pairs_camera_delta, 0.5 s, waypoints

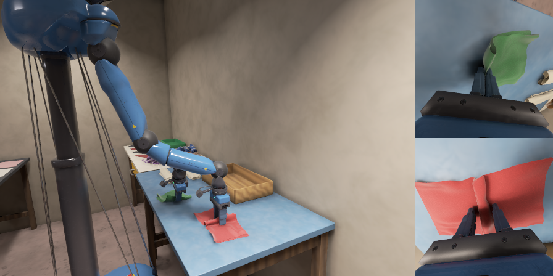R 54 353 1008, 3 98 17, -42 -14 90, 39. L -155 319 1234, -10 86 50, -36 -50 79, 6. Base. Camera 541, -4 -98 -17

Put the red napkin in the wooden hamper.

R: position x=+2 y=+3 z=+2 rotation rx=+0.1 ry=+0.0 rz=-0.1 | L: position x=+0 y=+0 z=+0 grip=-1 | base forward=+0 left=+0 turn_left=+0.0
